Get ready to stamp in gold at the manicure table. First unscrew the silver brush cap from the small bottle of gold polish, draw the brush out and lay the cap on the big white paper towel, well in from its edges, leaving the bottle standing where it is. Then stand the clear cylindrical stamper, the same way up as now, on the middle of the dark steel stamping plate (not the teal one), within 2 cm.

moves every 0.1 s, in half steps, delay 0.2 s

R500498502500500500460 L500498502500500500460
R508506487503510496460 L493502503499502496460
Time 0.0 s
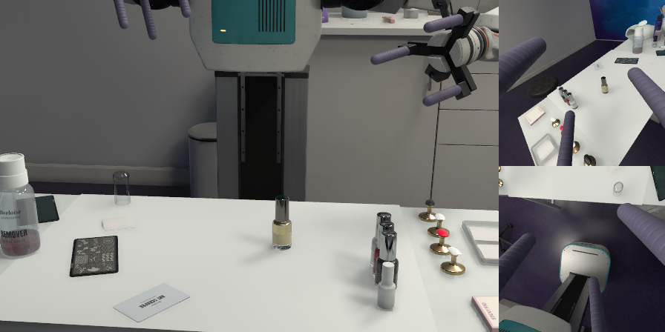C518 R452535557524590464428492431116e351493627 L557544507428507431431503572116e650532637

R525518466509524494460 L483510505498508487460
R539530446516536491500 L475518503497512481464
R545534433519548487460 L471524503498514477500
R547532434519556485465 L468528506497516473500
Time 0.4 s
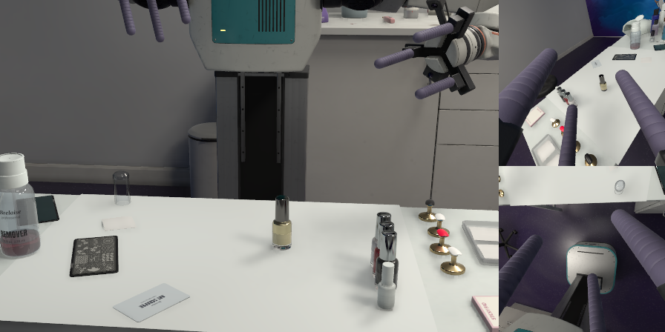C518 R457539550522592467418500443075e356488617 L554546507425512435436510576075e650528633

R544528437517558485500 L464534508496518469500
R542526441517560485500 L464540508496518469500
R539524444519560487500 L464542508496518467500
R537524446519560487500 L468544506496520465500
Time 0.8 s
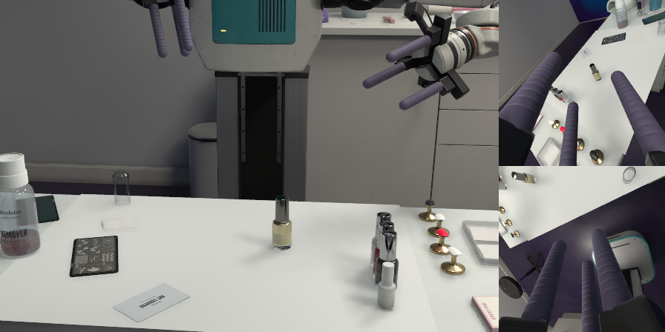C518 R467546535519594472402515485040e367483598 L547554508422527444450525583075e650522625

R536522448516560489500 L471546503498518465500
R536522448516562491500 L473546501496516467500
R536522450516562491500 L476546500494516466500
R534522449514562490500 L476544498494516464500
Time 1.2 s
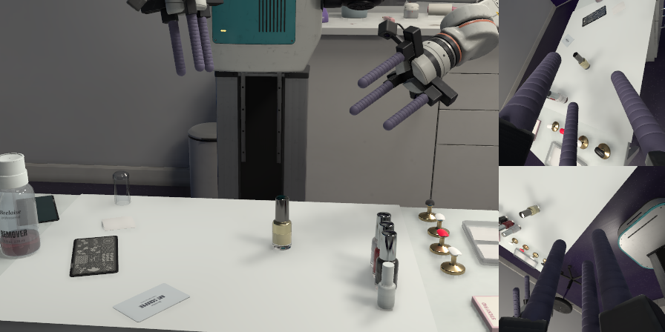C518 R475552523514597478408521534040e380483584 L540565508424546454470538587075e649517614

R532522449514562492500 L477542494492516464500
R534522451513560494500 L478542490492514464500
R535522452513560494500 L478542486490514466500
R534522449513562496500 L477536481486514467500
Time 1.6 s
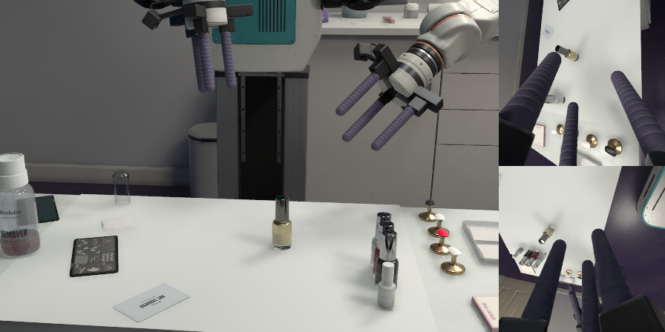C518 R483557511511598484436519574040e393485573 L536575506434563460493548587075e644511601

R534522447511562498500 L475534479486512467500
R536524448511562498500 L470530474484510466500
R536526448511562498500 L465524469480510468500
R537530446508562500500 L460516464477510471500e451484434
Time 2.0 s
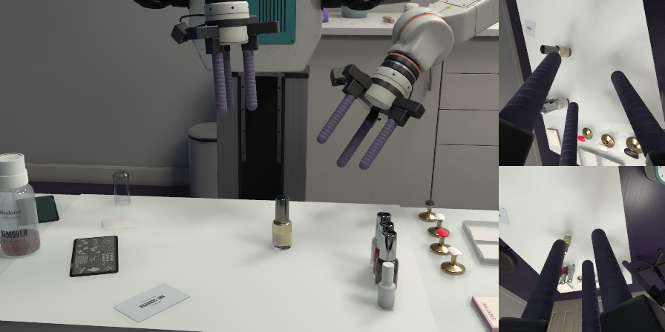C518 R492563499506599491478510597040e409489564 L530584501447574458515556581075e636504586

R539532444508562501500 L456512463476510475500
R538532448506556501500 L457506470477508479500
R533534455504546501500 L461498479482504486500
R526534460504540501500 L466492484483502491500
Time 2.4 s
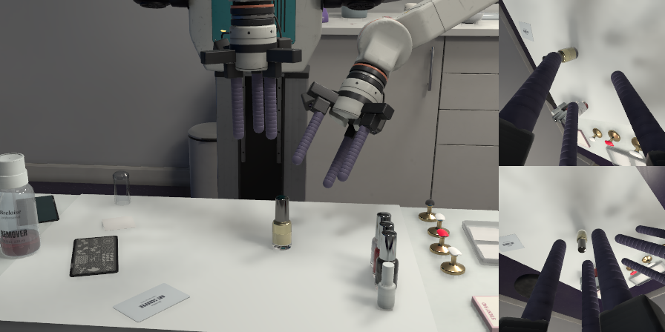C518 R501570486503600497524503597040e429496558 L521587492458575449532565569075e625502573

R523536466504536503500 L470494484485504493500
R517544473502532502500 L470494486487504495500
R509536485500522502500 L477494492491502496500
R501514496
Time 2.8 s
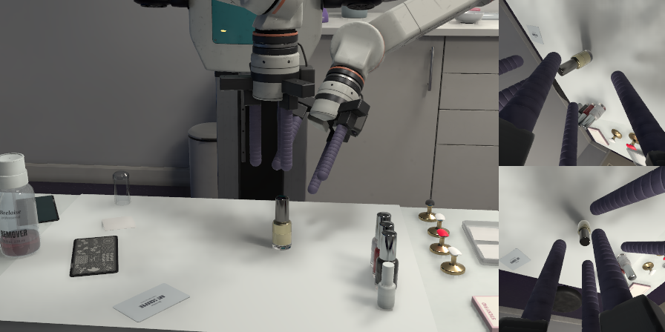C518 R506580478500600501551499586040e446505556 L514586488461571442538570561075e620503567

R498498502498502500500
hold
hold
R498498502
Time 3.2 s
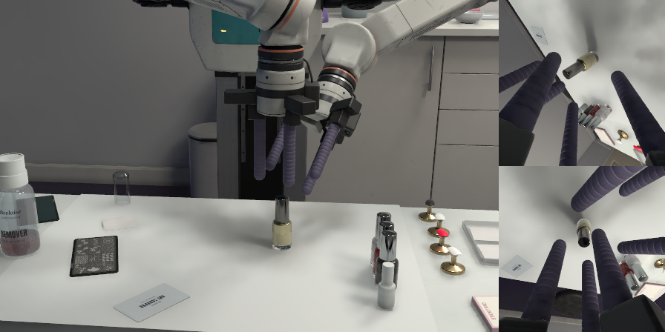C518 R507582477500600500555500584040e447507556 L513586488461571441539571559075e619503566

hold
hold
hold
R502510498500500500486 L496518491500500500465
R505524495 L492540476e482534478
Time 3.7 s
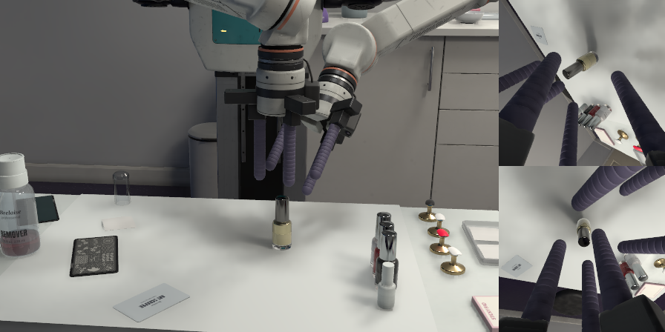C518 R507582477500600500555500584040e447507556 L513586488461571441539571559075e619503566

R505530497 L488550467e480550476
R500524500498500500500 L484546466498500500500e471544472
R499518504 L479536470e476538477
R497516504 L480526476e479544482
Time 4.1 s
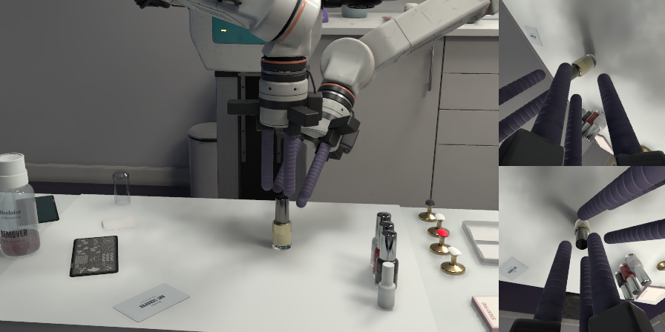C518 R508587476500600500555500584026e450511556 L511595482461571441539570560040e615511562

R497514504 L487522483e482534486
R499510504 L492516488e484516487
L495506495e487506492
R497498504 Le494504497
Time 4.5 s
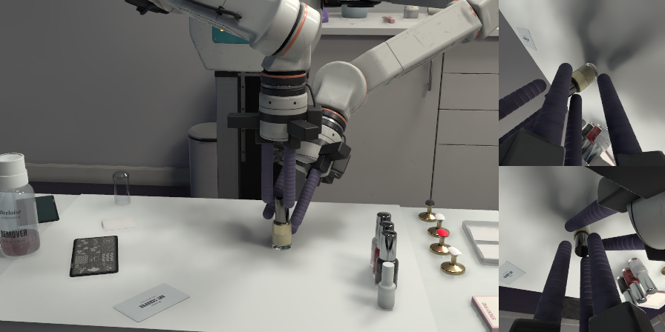C518 R508591476500600500555500584026e450513556 L508601477461571441539571559040e611517559

hold
hold
hold
hold
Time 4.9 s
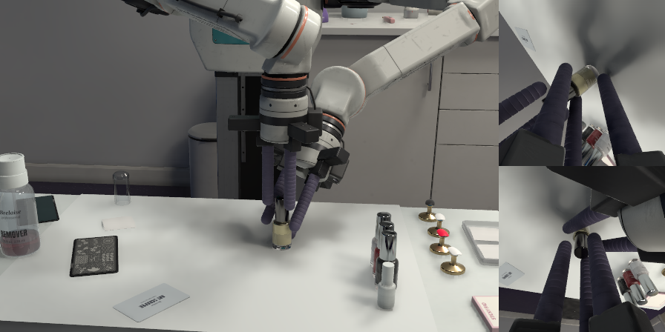C518 R508591476500600500555500584026e450513556 L508602476461570441539571559040e611517559

R497496506
R497496507
hold
hold
hold
